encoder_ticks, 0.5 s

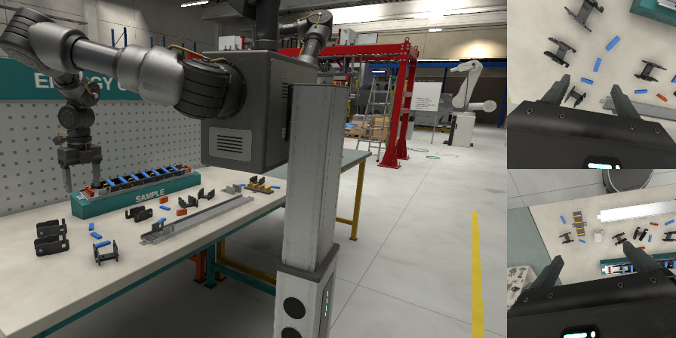R joints 5 134 5 122 -72 42 129, 326 -490 444, 0 0 -100, 0 100 0, 110. L joints 107 22 -125 96 -60 13 -24, 552 211 179, 0 0 -100, -10 -100 0, 76. Torso joints 854. Base. Camera -346 802 476, 45 -86 -23, -88 -47 4
2107,3568,2104,3434,1232,2521,3513,110,3266,2302,626,3136,1363,2196,1779,76,854,0,0,2048

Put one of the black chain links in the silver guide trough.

2106,3569,2104,3434,1232,2522,3512,110,3175,2371,638,3069,1362,2140,2132,76,853,0,0,2048
